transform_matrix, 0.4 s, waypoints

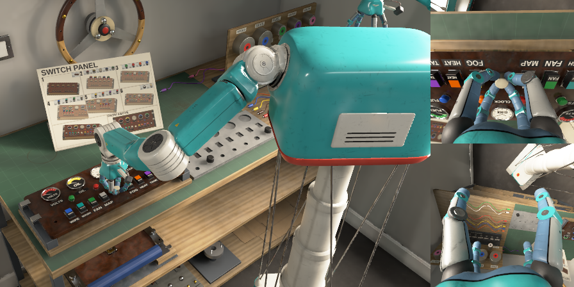R 387 -159 474, 0 0 -100, 0 100 0, 126, tips 0 -73 123, 72 0 123, 0 72 123, -72 0 123. L 78 661 84, 3 -1 -100, -98 18 -3, 15, tips 0 14 122, 15 0 122, 0 -15 122, -14 0 122. Base. Camera -996 509 1111, 78 -11 -62, -9 -99 6
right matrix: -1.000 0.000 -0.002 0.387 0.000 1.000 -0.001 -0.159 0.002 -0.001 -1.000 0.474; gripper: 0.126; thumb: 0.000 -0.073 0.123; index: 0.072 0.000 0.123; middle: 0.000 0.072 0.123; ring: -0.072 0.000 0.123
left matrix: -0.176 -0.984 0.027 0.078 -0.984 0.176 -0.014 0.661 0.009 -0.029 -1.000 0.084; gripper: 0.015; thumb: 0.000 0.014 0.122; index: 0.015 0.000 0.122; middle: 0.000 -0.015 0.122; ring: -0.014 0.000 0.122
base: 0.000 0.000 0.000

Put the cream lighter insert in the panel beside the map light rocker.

right matrix: -1.000 0.000 -0.001 0.387 0.000 1.000 0.000 -0.160 0.001 0.000 -1.000 0.474
left matrix: -0.176 -0.984 0.028 0.078 -0.984 0.176 -0.014 0.660 0.009 -0.030 -1.000 0.086; gripper: 0.020; thumb: 0.000 0.017 0.123; index: 0.018 0.000 0.123; middle: 0.000 -0.018 0.123; ring: -0.017 0.000 0.123
base: 0.000 0.000 0.001
